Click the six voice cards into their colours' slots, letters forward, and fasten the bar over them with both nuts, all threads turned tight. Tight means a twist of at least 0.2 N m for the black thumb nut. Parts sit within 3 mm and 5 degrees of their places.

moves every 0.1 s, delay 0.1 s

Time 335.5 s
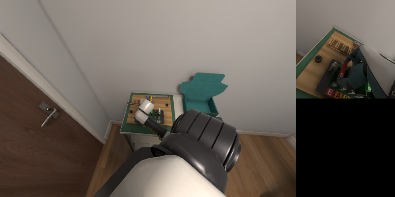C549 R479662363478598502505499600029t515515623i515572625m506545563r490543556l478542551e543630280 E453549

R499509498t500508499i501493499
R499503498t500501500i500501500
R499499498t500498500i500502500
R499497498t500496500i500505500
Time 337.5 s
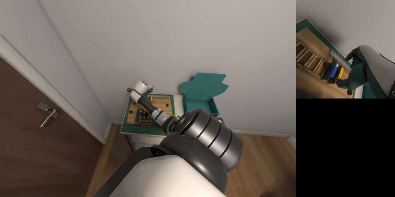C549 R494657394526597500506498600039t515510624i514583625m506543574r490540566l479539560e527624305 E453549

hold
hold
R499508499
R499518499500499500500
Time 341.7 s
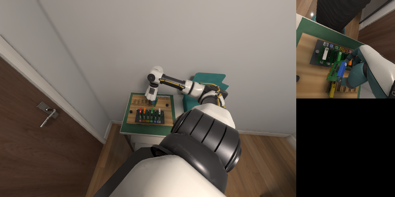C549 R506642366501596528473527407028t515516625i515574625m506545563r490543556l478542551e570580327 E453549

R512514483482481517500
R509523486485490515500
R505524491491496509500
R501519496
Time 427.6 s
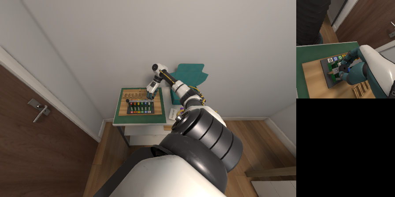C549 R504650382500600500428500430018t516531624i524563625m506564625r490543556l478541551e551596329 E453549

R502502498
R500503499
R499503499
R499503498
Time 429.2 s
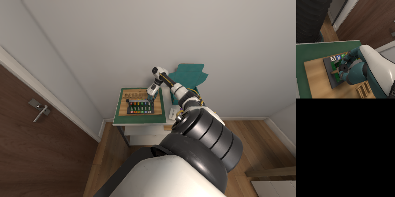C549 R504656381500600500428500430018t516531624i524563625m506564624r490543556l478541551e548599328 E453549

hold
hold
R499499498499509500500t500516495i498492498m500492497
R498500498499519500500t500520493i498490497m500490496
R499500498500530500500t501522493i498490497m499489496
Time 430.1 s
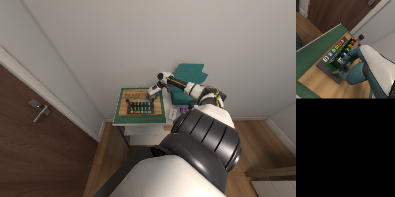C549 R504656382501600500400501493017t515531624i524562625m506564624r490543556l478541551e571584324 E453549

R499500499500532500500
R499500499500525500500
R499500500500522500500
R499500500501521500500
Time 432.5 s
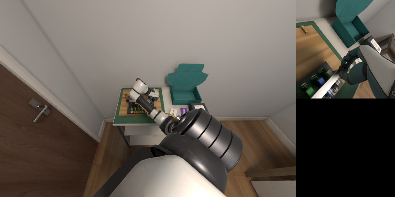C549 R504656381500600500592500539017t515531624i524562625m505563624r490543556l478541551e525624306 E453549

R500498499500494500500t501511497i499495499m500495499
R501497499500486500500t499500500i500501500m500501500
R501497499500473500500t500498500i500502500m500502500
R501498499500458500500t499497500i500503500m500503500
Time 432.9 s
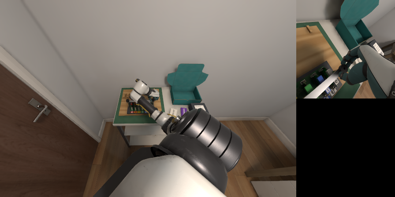C549 R504656381500600500582500557021t516529625i524564625m505565625r490543556l478541551e531624303 E453549

R501498499500449500500
R501498499500446500500i500501500m500499500
R500498499500445501500t499501499
R499498499500445501500
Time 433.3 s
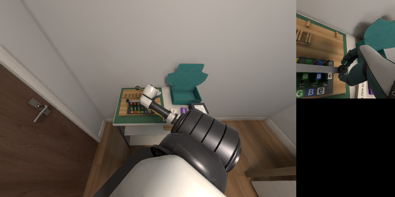C549 R505656382501600500520500598025t516526625i524566625m505565625r490543556l478541551e558616302 E453549

R498498499500447501500
R497498498500450501500
R496498498500454501500t500499500m500501500r500499502l500499502
R496498499499461501500
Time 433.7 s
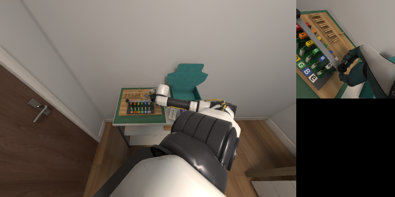C549 R504656381501600500457500590024t515527624i524567625m505565625r490543556l478541551e576594310 E453549

R497498499499467501500
R498498499499469501500r500500502l501500501
R500498500500473500500i500501500m501501500r500500503l500500502
R500498501500478500500r500500503
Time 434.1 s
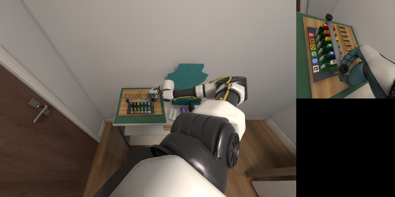C549 R504656381500600499417501556025t515526624i524566625m506566625r490542559l478540554e578567324 E453549

R500498500500481500500r500500503
R499498498500482500500l500500502
R500498498500482500500r500500502
R499498497500481500500r500500502
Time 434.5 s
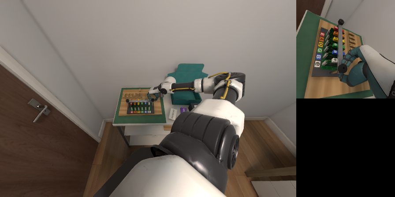C549 R504656382500600500405500532025t515526624i524567625m506567625r490542562l478540556e577569325 E453549

R499498498500476500500r500500502l501500502
R499499498500470500500
R498498498500466500500r500499501
R499498499500462500500r500499501l500499501
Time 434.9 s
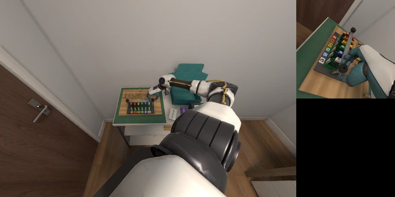C549 R504656381500600500400500493025t515526624i524567625m506567625r490541565l479540558e571582324 E453549

R499499499500459500500
R499499499500456499500r500499501
R500499499500452499500l501500501
R500499498500454499500
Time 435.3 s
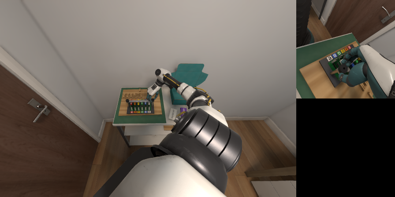C549 R504656382499600500424499434025t515526624i524567625m506567625r490540566l478539559e551598328 E453549

R500499498499472499500
R501498498500490498500
hold
hold
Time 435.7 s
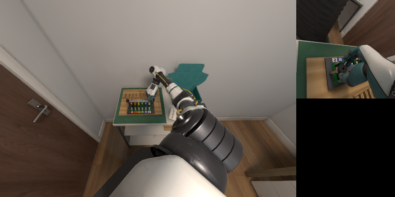C549 R504656381500600500443500418026t515526624i524567625m506567625r490540566l479540559e541600329 E453549

hold
hold
R500499499
hold
hold
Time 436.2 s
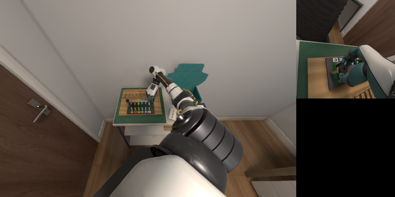C549 R504656381500600500443500418026t515526624i524567625m506567625r490540566l479540559e541600329 E453549

hold
R501498498500501500500t500504500i500496500m500496500
R500498498500503500500
R500498498500507500500t500504500i499496500
R500498499500513500500t500499500i499501500m500501500
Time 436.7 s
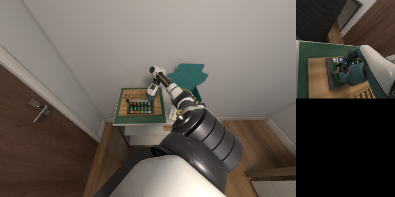C549 R504656381500600500441500420021t515528624i524564625m506564625r490540566l479540559e543600329 E453549

R501498499500527500500t501510498i499497499m500497499r500500499l500500499
R500498499501540500500t502519495i499492498m499492497r500500497l500500497
R501498498501545500500t503525491i499488496m499488495
R500498498500544501500i498488496r500500497l500500497
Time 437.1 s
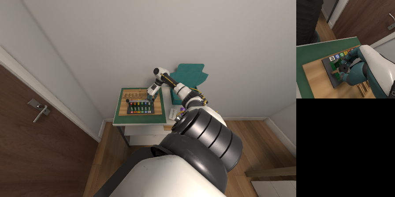C549 R504656381501600500412501452018t514531624i524564625m506564625r490540564l479540557e562593325 E453549

R499498499500541501500i498487496m500487495r500500497
R499497499500534500500t504523492r500500497l501501498
R499497499501528500500r500500497l501501498
R499498499501525500500
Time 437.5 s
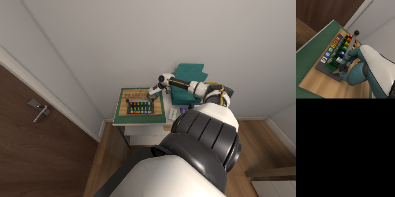C549 R504656381501600499400501500018t514531624i524563625m506564625r490540561l479540555e573580324 E453549

R500498499501524500500t505524491r500501497l500500498
R500498500500522500500t504518494i498491497m499490496l500500498
R500498500500519500500
R499498499500518500500t504520493i498489496m499489495r499501499l500501499
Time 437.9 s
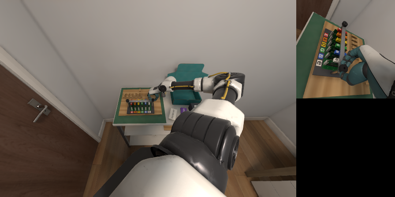C549 R504656381500600499407500537018t515531624i524563625m506563625r490541557l479541552e577565326 E453549

R499498498500517500500t502516495i498490497m500491497
R499498498500517500500m500492497r500501499
R499498498500517500500r500502499
R499498499500519500500
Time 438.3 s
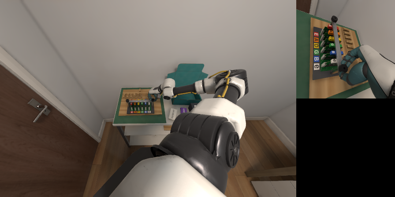C549 R504656381500600499419501559018t515530624i524563625m506563625r490542556l478542551e579567324 E453549

R499498499501529500500
R500498499501540500500
R500498499501546500500t503518494m499491496
R500498500500548499500t503520494i498489497m499490496
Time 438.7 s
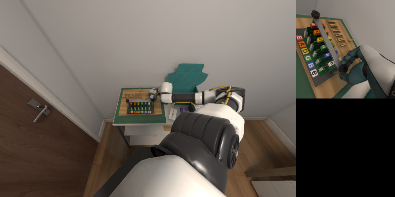C549 R504656381499600500454500589018t515530624i524564625m506563625r490543556l478542551e578591311 E453549

R500498500500549499500t502517495i498490497m500492497
R500498500500551499500t501517495
R500498500500553499500t501519494
R500498500500554498500t501522492i499489496m499492496
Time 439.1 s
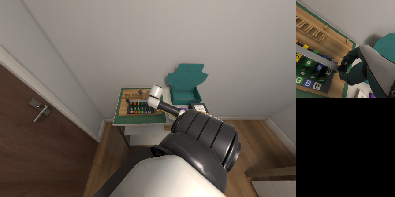C549 R504656381499600500516501599018t516530624i524563625m506562625r490543556l478542551e560615302 E453549

R500498500500554498500t502524491i498488496m499490496
R500498500500554499500t502525491i498488496
R501497500500545499500
R501497499500524499500m500489495
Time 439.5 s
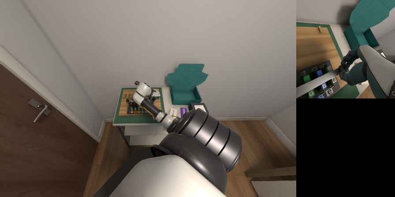C549 R504656381499600500586501551018t514530624i524563625m506563625r490543556l478542551e527624305 E453549

hold
Rt504522492i498489496m500490495
Rt503521493m500491496
hold
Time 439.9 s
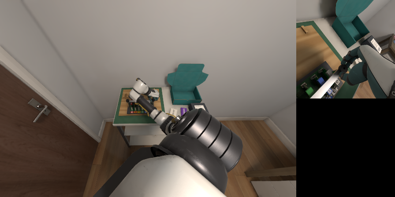C549 R504656381500600500592500539018t514530624i524563625m506562625r490543556l478542551e525624305 E453549

hold
R501497500
R502496500
Rt503524492m499490496
Rt503525490i498488496
hold
R500498499500500500500
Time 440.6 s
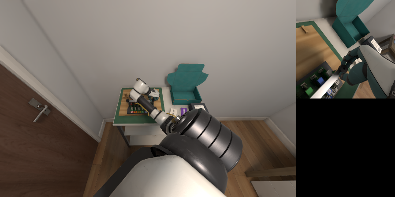C549 R504656381499600500592501540017t514530624i524562625m505562625r490543556l478542551e526624305 E453549

hold
hold
hold
R500498499
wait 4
R501497499500492499500t502513496i499494498m500495498
R501496500500481499500t500499500i500499500m500499500
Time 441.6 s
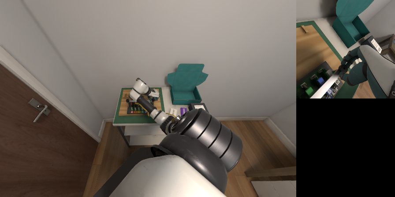C549 R504656381500600500591501541017t514530624i524563625m505562625r490543556l478542551e527624305 E453549

R502497500500466500500t500498500i500502500m500502500
R501497499500453501500t499498500i500504500m500504500
R501497498500447501500
R500498499500445500500i500502500
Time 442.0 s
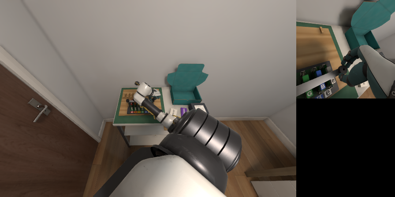C549 R505656382500600499558500582024t515526624i524565625m505565625r490543556l478542551e546622301 E453549

R499499499500446500500
R499499498500448501500
R498499498500450501500
R497499498499452501500m500501500r500498503l500499502
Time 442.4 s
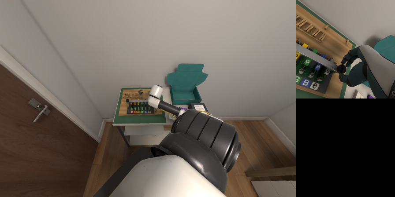C549 R505655382501600500485500599025t514526624i524566625m505566625r490543556l478542551e574599308 E453549

R497499498499455501500t501500500r500497503
R497498498499460501500r500498503
R498499499499462501500l500500502
R498499499499469501500r500500501e487451529
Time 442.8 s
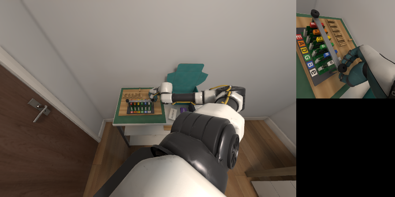C549 R504655381501600500435500576026t515526624i524567625m505567625r490540559l478541553e580575319 E453549

R499498500500479501500r500501501e486468520
R500498499500485501500r500501501e485473518
R500498499500487500500m501500500r500500502l501499503e482472518
R500498499500488500500r500499503
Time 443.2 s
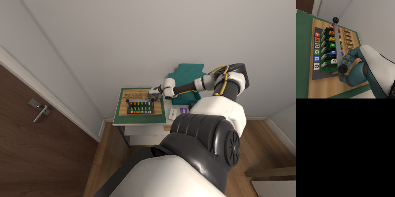C549 R504656381500600500411500546026t515526624i524567625m505567625r490541561l478541555e573556331 E453549

R499498499500491500500m501501500r500499503l501499503
Ri500501500l500500502
Rr500500502
Rr500500502l500500501
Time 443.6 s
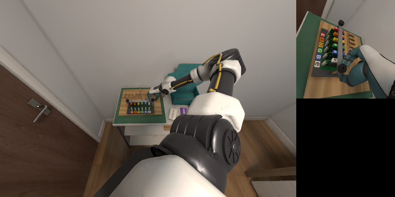C549 R504655382499600500407499536026t515526624i524567625m507567625r490540564l479539558e568550335 E453549

hold
hold
hold
hold
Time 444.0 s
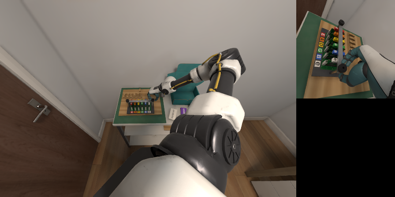C549 R504656382500600500407500537027t515526624i524568625m507568625r490540566l479539559e568550335 E453549

hold
R497499496500501499500t500504500i500496500m500495500
R496499494500502499500
R496499494500505500500t500504500i500496500m500495500
R497499496500509500500t500499500i500495500m499500500e510512493
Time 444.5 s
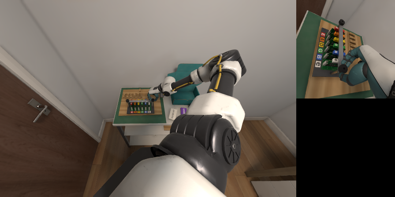C549 R504656381500600500408501540021t514528624i524564625m507564625r490540566l479539559e570553333 E453549

R498498497500510500500m500501500e507509494
R499498497500511500500t501500500i500495500e505506496
R500498498500511500500t501508499i500498499m500496499e502502498
R500499498500512500500t502515496i499495498m500492497r500500497l500500498e500500500
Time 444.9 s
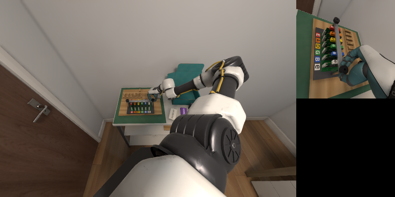C549 R503656381501600500416501554019t515528624i524560626m506565626r490540566l479539559e573556331 E453549

R500499499500512500500t502516495i499494497m499491496l501500497
R500498499500512500500t502517494i498493497m499490496r500500497e501501499
R500498499500512501500t502518494i498492497m499489496r500500497l501501498
R500498499501512501500i498491497m500488496r500500497l500500498
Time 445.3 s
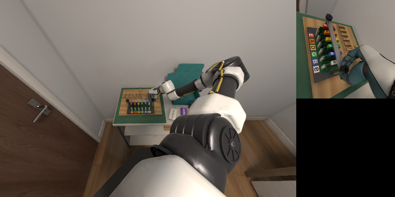C549 R503656380501600499425501566016t515531624i523560625m506564625r490540562l479540556e573556331 E453549

R500498499501512500500t502520493i499490497m500487495r500500497l500500498
R500498499500518499500t502522492i498489496m500486494r500500497l500500498
R500498499500530500500i498489496l500501498
R500498499500540500500r500501498l500501498
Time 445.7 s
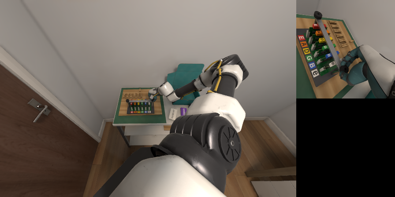C549 R503656380500600500448500586016t515532624i523560625m507565625r490540558l479540553e570553334 E453549

R500498499500547500500l500501498
R500498499500550499500
R501498498500551499500r499501499l500501499
R501498498500552499500
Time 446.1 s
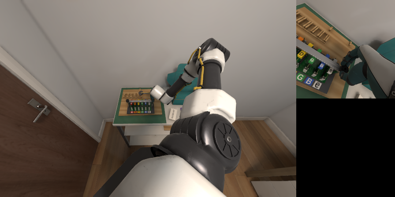C549 R503656381499600500506500600016t515532624i524560625m507565625r490541557l478541552e553545342 E453549

R502498497499549499500
R502497496499536499500t501521492r500502499
R502497495499517499500
hold
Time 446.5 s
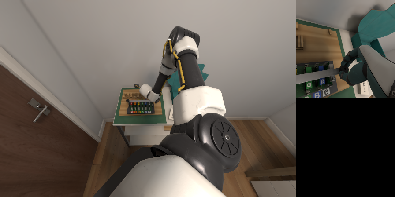C549 R504656381500600500561500580016t516532624i524560625m507564625r490542556l478542551e526536347 E453549

hold
R501497497
Rt500517494i499491497m499489495
R502497497500493500500t500507498i499497499m500496498
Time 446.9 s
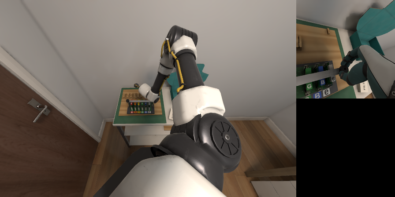C549 R504656380500600500561500579016t516531624i524560625m507564625r490543556l478542551e523535347 E453549

R503497498500483500500t500499500i500501500m500501500
R503498498500469500500t499497500i500503500m500503500
R502498498499457500500t498497500i500503500m500504500
R501498498499450501500m500502500
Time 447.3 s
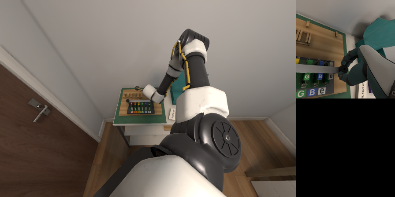C549 R505656381501600499526500597024t517527624i524564625m507567625r490543556l478542551e542540346 E453549

R500498499500448501500
R500498499501452501500
R499498498501457501500
R499498498500461501500t500501500
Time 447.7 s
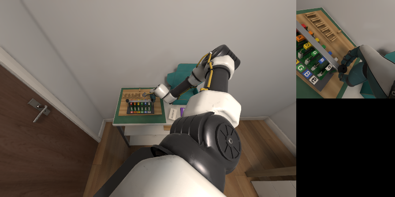C549 R504656381501600499466501594025t516527624i524565625m507568625r490543556l478542551e562549338 E453549

R498498499500470501500
R499498499501479501500
R500498499501485500500
R500498499500486500500e507509493
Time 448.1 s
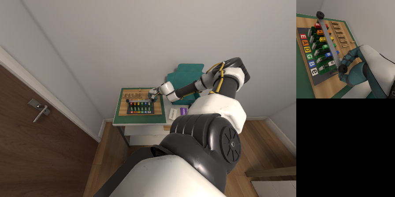C549 R504656381501600500431500572024t516528624i524565625m507568625r490543556l478542551e574557330 E453549

R499497500500486500500e505508495
R499498499500485500500e504507495
R499499499500485500500e502504498
R500499499500486500500e499500501
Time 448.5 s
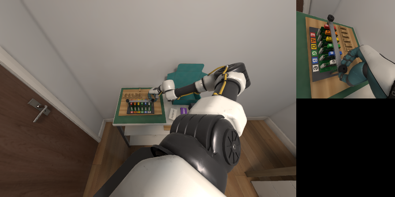C549 R504656381500600499417500556024t516528624i524565625m507568625r490543556l478542551e576560328 E453549

R500498499500488500500e496495504
R500497499500488499500e493489508
R502497502501489499500e499501501
R501498500501489499500t500500499
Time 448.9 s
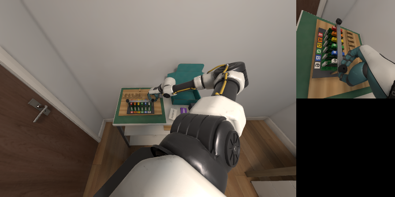C549 R504655381500600500410501543024t516527624i524565625m507568625r490543556l478542551e575559329 E453549

R499499496500488500500
R498499496500488500500
R499498497500488500500i499498499
R499498498500488500500
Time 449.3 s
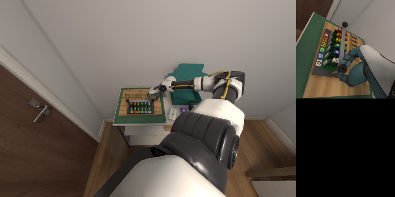C549 R504655381500600500403500525024t516527623i524565625m507568625r490543556l478542551e576568326 E453549

R500498499500483499500
R499499499500473499500t500500501
R499498499500466500500i500498500
R499498498499462500500
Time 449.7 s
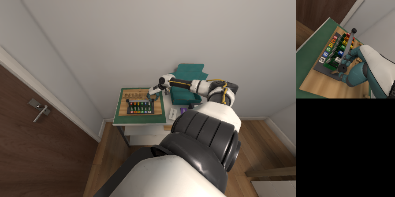C549 R504655381500600500400500491024t516527624i523565625m507568625r490543556l478542551e572582324 E453549

R500499499500459500500
R500499498500457500500
R500499498500453499500
R500498499500456499500
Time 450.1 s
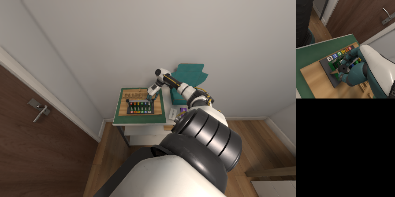C549 R504656381499600500425499434024t516527624i523565625m507568625r490543556l478542551e552598327 E453549

R500498499499473499500i501498499
R501498498500490498500
Rt499501499
hold
